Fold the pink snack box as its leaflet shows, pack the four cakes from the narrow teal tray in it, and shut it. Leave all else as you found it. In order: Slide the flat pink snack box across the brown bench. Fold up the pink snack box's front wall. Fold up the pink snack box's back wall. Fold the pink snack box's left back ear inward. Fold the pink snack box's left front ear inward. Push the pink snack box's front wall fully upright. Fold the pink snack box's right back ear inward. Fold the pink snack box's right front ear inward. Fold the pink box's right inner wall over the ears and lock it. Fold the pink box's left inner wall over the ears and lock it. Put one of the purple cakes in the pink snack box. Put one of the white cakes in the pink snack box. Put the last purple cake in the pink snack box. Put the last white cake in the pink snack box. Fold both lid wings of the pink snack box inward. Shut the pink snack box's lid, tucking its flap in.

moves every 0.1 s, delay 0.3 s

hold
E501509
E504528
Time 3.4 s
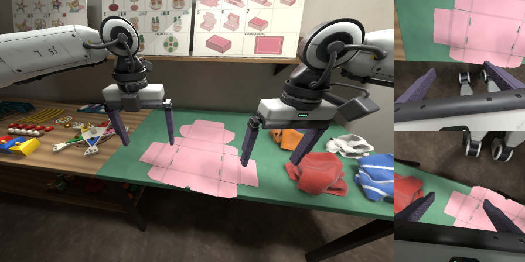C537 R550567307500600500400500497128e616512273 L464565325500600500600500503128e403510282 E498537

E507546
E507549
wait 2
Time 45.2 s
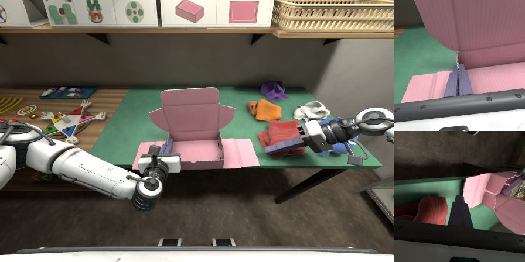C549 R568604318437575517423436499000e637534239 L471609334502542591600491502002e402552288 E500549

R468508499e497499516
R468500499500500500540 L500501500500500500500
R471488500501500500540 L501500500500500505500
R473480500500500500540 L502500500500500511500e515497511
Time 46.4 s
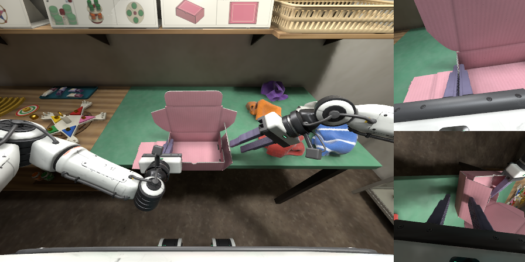C549 R535596318442579517419441499048e631531258 L472610334500542591600499500002e405552290 E500549

R484513498506502486500
R493513498507503485500
R499510499508503485500
R501508500508502485500
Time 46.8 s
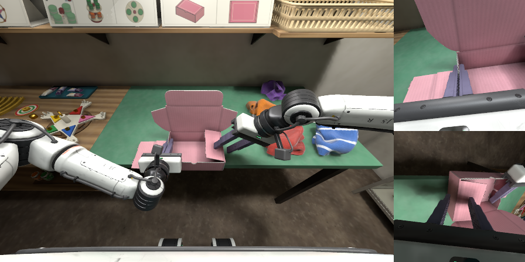C549 R523599317456587521411455499048e620525274 L472609334500542591600500500002e405552290 E500549

R502508501507502484500
R504509501507502484478
R509512501509501486500
R513515501509501488460
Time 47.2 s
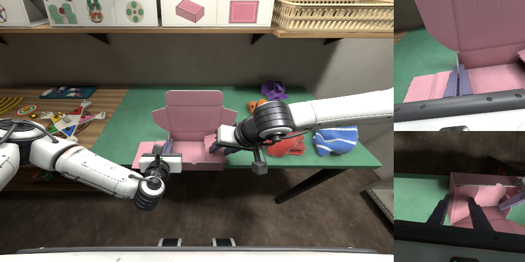C549 R521603317478592533403477498048e608521286 L472609334500542591600500500002e405552290 E500549

R510509501506500493460
R505500500502500497474
hold
hold
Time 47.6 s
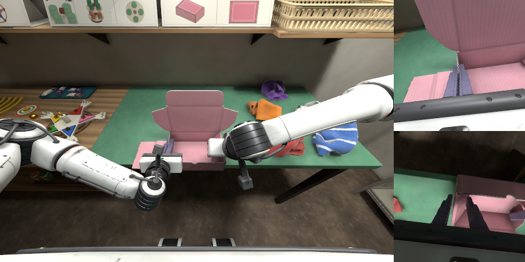C549 R524608317498589546400498499025e595520293 L472609334499542591600500501002e406552290 E500549

hold
R501503500499499498500
hold
hold
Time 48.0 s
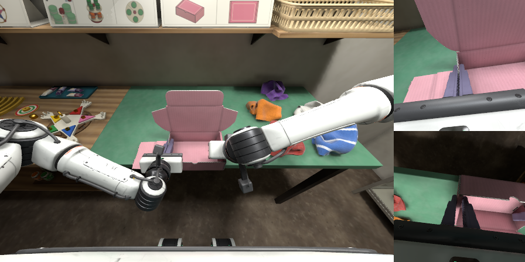C549 R525607317498588548400498500015e595520293 L472609334499542591600500501002e406552290 E500549

R499509500
R499516500
R499522500
R499528500
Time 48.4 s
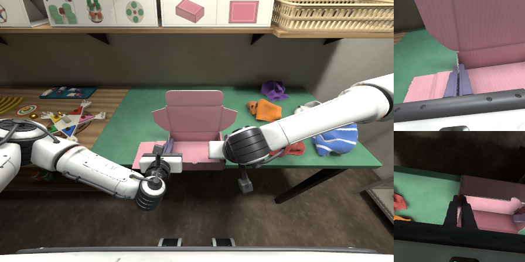C549 R525607317500588548400500499008e595520294 L472609334499542591600500501002e405552290 E500549

R499527500
R500502502500500500500 L500502502500500500528
hold
hold
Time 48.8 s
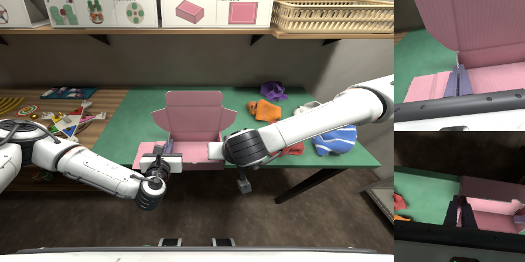C548 R525608318500587549400500499009e594522295 L472609335499542591600500501002e406552291 E500549

hold
L500501501500500500500
L500500501
hold
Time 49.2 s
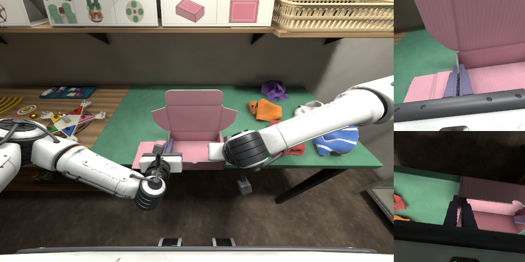C549 R525608318500587550400500499009e594521294 L472609334499543590600500501013e405552290 E500549

hold
hold
R500502500 L500483499
R500504500 L500466497e495482502
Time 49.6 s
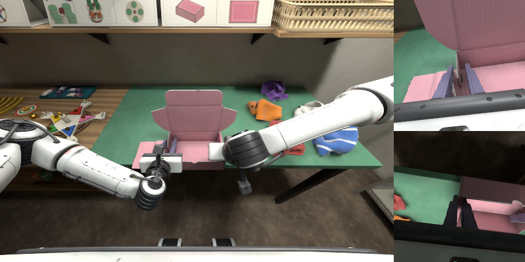C549 R525608318500587550400500499009e594521294 L472609334499543590600500501030e405552290 E500549

L500461497e494477503
L503464496498500499500e497479503
L518476489487502496500
L534488481475504492470
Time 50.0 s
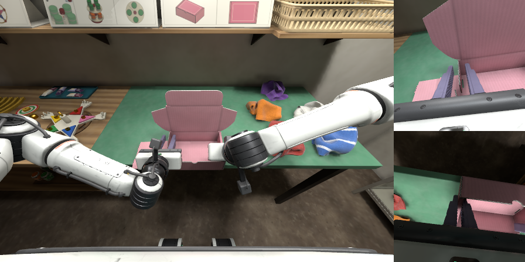C549 R525609318500587550400500499009e594522294 L472600334499543590600500501030e404549290 E500549

L543495480469505491500
L544497484468506490500e510487506
L545499493468506489500e512490506
L546501501468506489500
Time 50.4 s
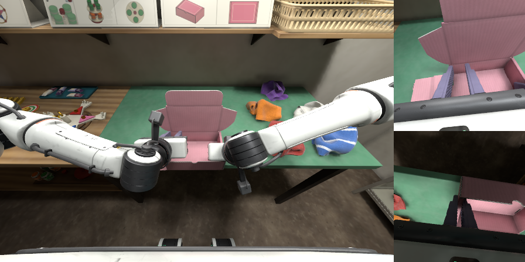C549 R525609318500587550400500499009e594522294 L482590328507564576600491498030e404540292 E500549

L547502505469506489500
L548503505471506489500
L550508504480504492500
L548514502490502496500
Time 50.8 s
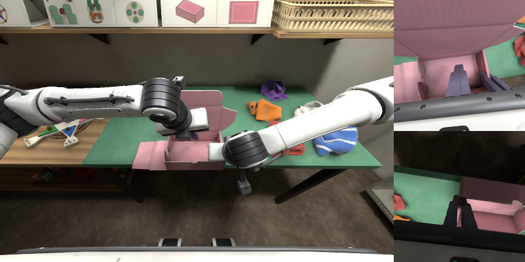C549 R525609318500587550400500499009e594522294 L500590325522588542597477498000e411536295 E500549

L530520501
L509524501e507508500
L499525501
L498523501
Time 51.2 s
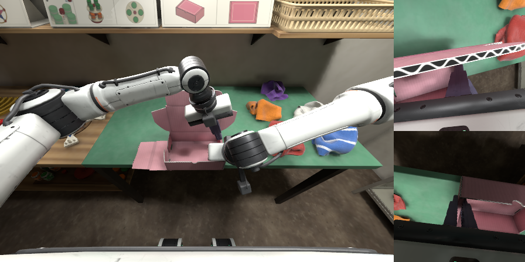C549 R525609318500587550400500499009e594522294 L523593326534593510594466501000e427541300 E500549

L499520501
L498517501
L498503501
L495488501
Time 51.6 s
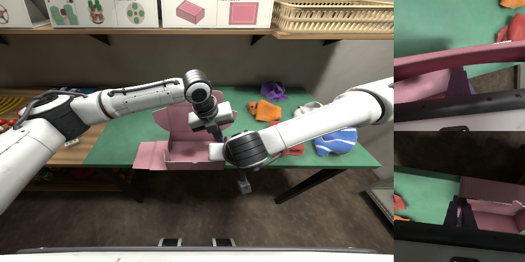C549 R525609319500587550400500499009e595522294 L525599327536593511593464500000e429544300 E500549

L478482499501499500500
L459486497502499498500
L450491496501499497500
L450493496501499497500e449498480
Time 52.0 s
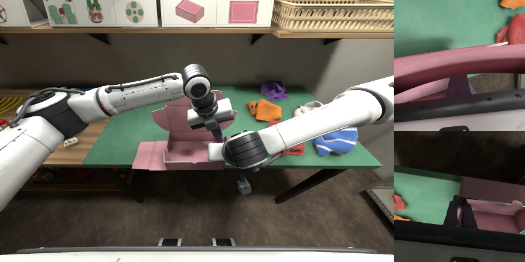C549 R525609318500587550400500499009e594522294 L522595326535593511594465501000e428543300 E500549

L451494496501500497500e451498476
L451496496501500497500e452500471
L451499496501499496500
L451503496501499496500
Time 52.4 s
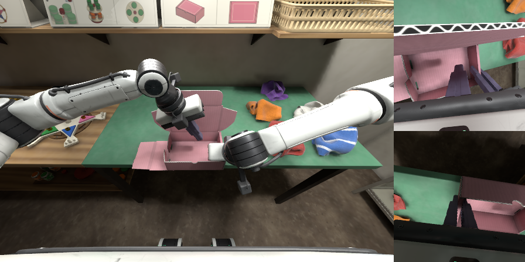C549 R525609318500587550400500499009e594522294 L501591324539591514592460501000e407542293 E500549

L451504496500500495500
L451504496500500495500
L451504496501499495500
L452504496501499495500
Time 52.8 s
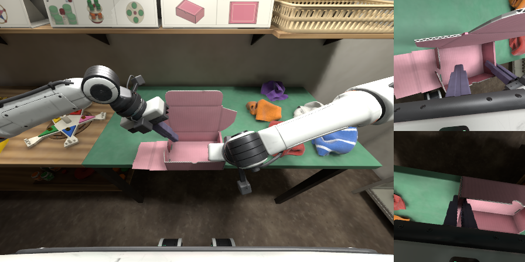C549 R525609318500587550400500499009e594522294 L479591322545588517589454501000e386543278 E500549

L452506495500500495500
L452508495500500494500
L453510495500500493500
L455513494500500493500
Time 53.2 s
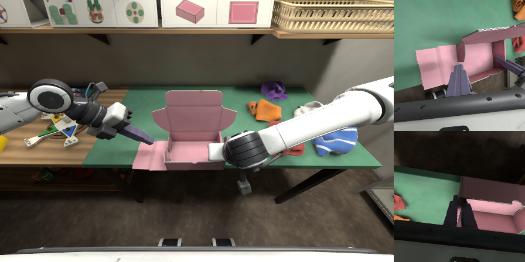C549 R525609318500587550400500499009e594522294 L457592320552583518585447501000e371542257 E500549

L460523496500500494500
L466530499500500496500
L481521500
L494507500
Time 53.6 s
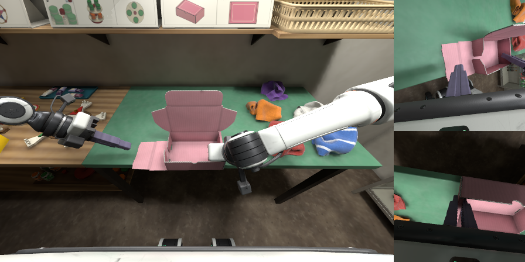C549 R525609318500587550400500499009e594522294 L436597317561577519578438501000e365538238 E500549

hold
hold
hold
hold
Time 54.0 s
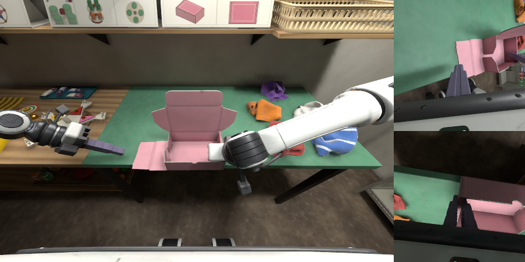C549 R525609318500587550400500499009e594522294 L429605317563575519577436501000e364537235 E500549

L501500501
hold
hold
hold
R502504500499500506500
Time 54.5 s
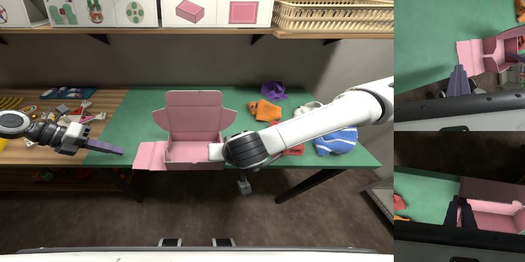C549 R525609318500587550400500499009e594522294 L430604317563576519577436501000e364537235 E500549

R503504500499500512500
R503504500499500514500
R503504500499500512500 L503502500
R502503499499500507500 L514507500
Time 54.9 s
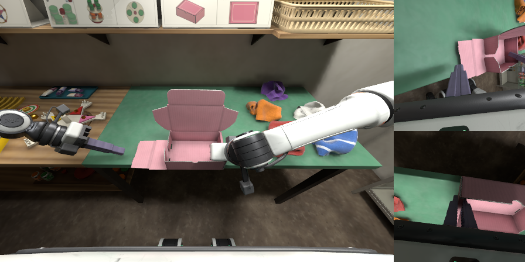C549 R526609318494587550400494499009e597522293 L430604317563576519577436501000e364537235 E500549

L526512500
L531509501
R500503499499501499500 L532500501500500500540
R499504500499501494500 L530488501500500500540e503501513
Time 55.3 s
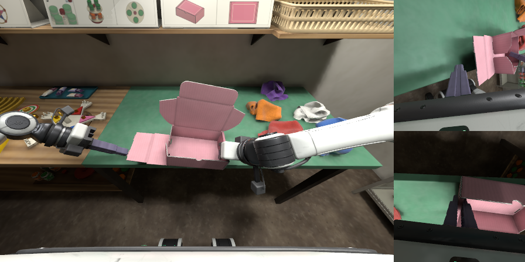C549 R526609318481585549402479498009e610526285 L434606317563576518577436501000e364538236 E500549

R498504500499500489500 L527480500500500500540
R494504499499500488500 L530479499500500501540
R494504499499500490500 L531481499500500502530
R496504499499500496500 L534485500500501503500
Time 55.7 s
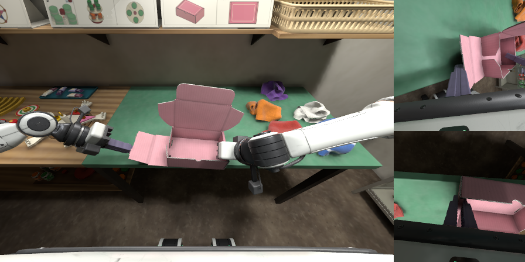C549 R527609318489586550401488499009e606525287 L447604318563576519577436501008e366541242 E500549

L533488501500501504500
R500504499499500500500 L534495501500500506500
L533504500500500508500
L530511499501499511500
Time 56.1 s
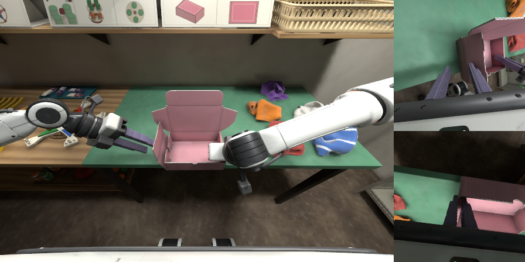C549 R525609318499587550400500499009e595522294 L461596318559578518580440501048e368542249 E500549

L526514498503498513500
L516514498506498515500e524501532
L507513499507497515500
L501511500507497515500
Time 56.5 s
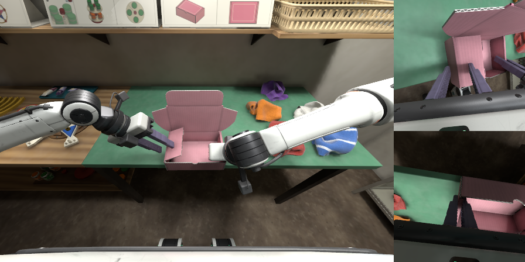C549 R526609318500587550400500499009e595522294 L474598318546586521588452501048e376545265 E500549

L500511500507498516500
L498510500507498516500
L496509500507499516478
L490513501508499515500
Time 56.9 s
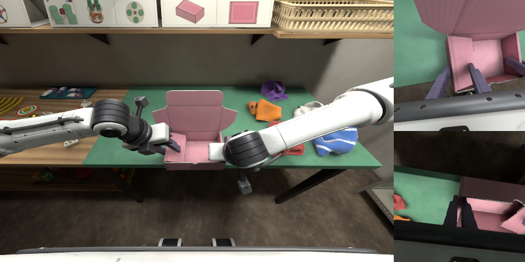C549 R525609318500587550400500499009e595522294 L477603317525591532596474501048e386546277 E500549

L486516501509499512460
L489510500505500507460
L495501500501500503460
L497498501500499501475
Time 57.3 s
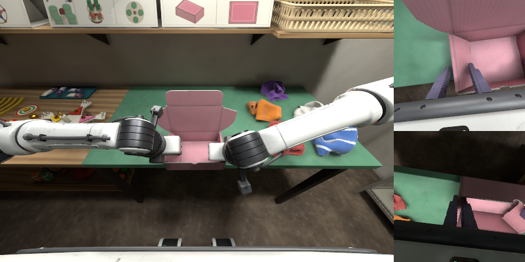C549 R525609318500587550400500499009e594522294 L475606318505590543600494501048e397547286 E500549

hold
hold
hold
hold
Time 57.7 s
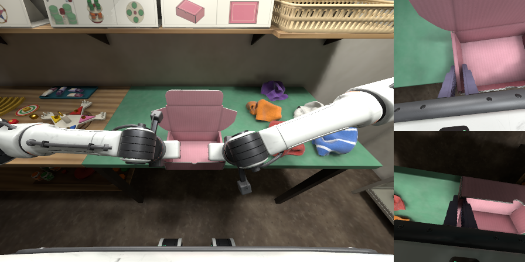C549 R525609318499587550400500499009e595522294 L473608318501588548600498502014e398548286 E500549

hold
R500504500499500500521
hold
hold
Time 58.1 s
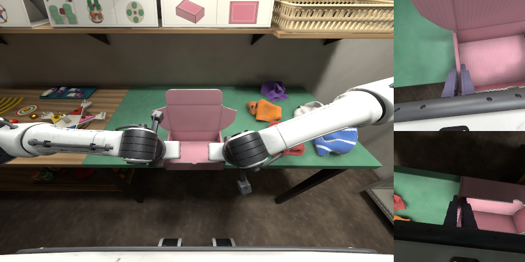C549 R525609318500587550400500499009e595522294 L472608318499588547600500502009e398548287 E500549

hold
hold
hold
R500491499
R500475497
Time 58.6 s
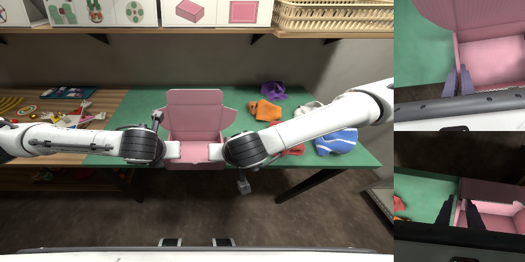C549 R525610318500587549400500499030e594522294 L473608318499588547600500502009e398548287 E500549

R500463497
R500460497
R490469503497499502500
R472483512492498506500
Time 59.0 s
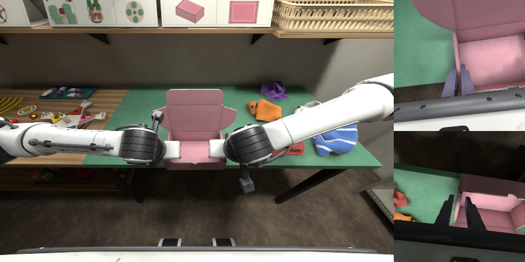C549 R525602317499587549400500499030e595519293 L473608318499588547600500502009e398548287 E500549

R459492517488498510470e487499506
R455495516487498511500e484505509
R453497513487497511500e482511511
R452500508487497512500 L500501500
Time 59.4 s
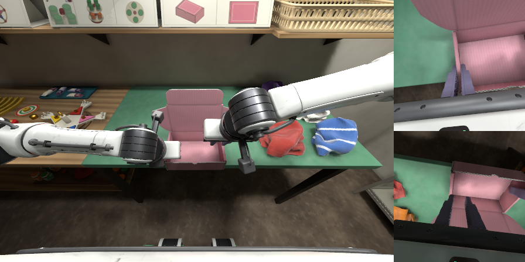C549 R517591320493591541400494497030e596513291 L473608318499588547600500502009e398548287 E500549

R452501505487498512500
R452502504488498511500
R452505503491498509500
R453510501495499505500
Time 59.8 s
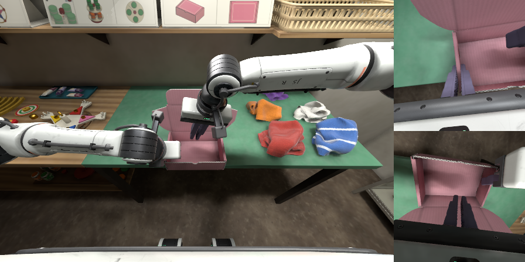C549 R496590325476595521403476497000e587516296 L473608317499588547600500502009e398548287 E500549

R465516500
R484520500501500501500
R497523501
R501523501
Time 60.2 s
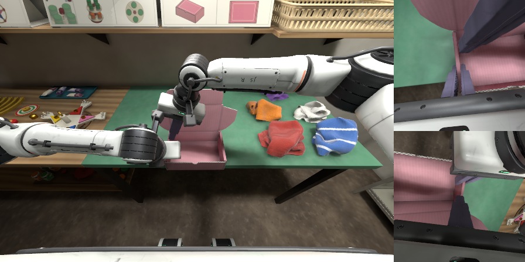C549 R475593325466594508406466499000e572524301 L473608317499588547600500502009e398548287 E500549

R501521500
R501522500
hold
hold
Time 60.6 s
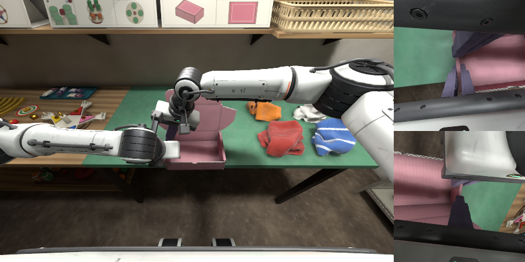C549 R473598326464593510407464498000e569528302 L472608318500588547600499502009e397548287 E500549

R501513500
R501496500
R513485499501501495500e504481498
R532481497504501491500
R547486495505501488500
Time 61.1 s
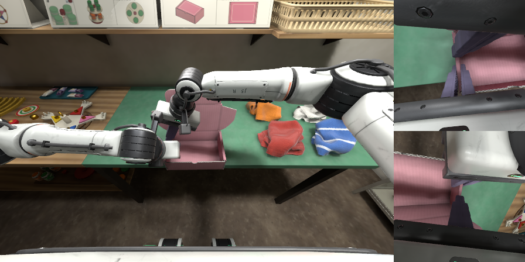C549 R473598326464593509407464498000e569528302 L472608318500588547600499502009e397548287 E500549

R551490494504501487500
R552493495503500488540
R552497495501500490540
R552501495500500492540
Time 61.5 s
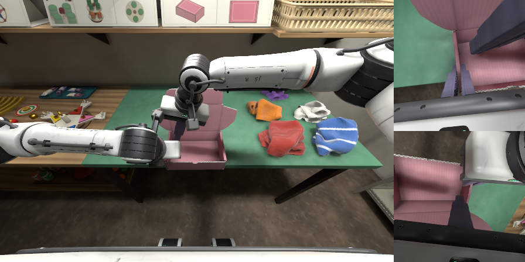C549 R485592324475596514403475498000e575519300 L473607318499588547600500502009e398547287 E500549

R552503495500500492540
R552503496500500493540e531495485
R551503496500501493531
R539503496499500495500
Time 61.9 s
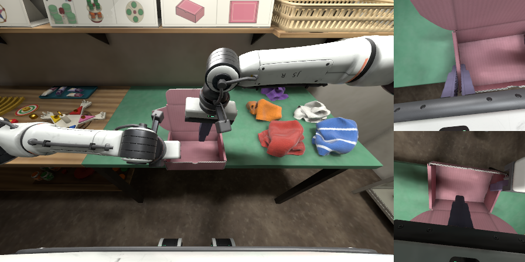C549 R508590322490598517401490498000e588514295 L473608317499588547600500502009e398547287 E500549

R518502498499500497500
hold
hold
R500500500
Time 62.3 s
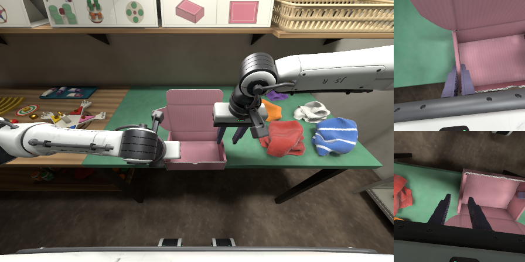C549 R529591320498599517400499498045e601514288 L472608318499588547600500502009e398548287 E500549

R489499502500500502460
R468497506499500506460
R453496509498500509460
R449496509498499510500
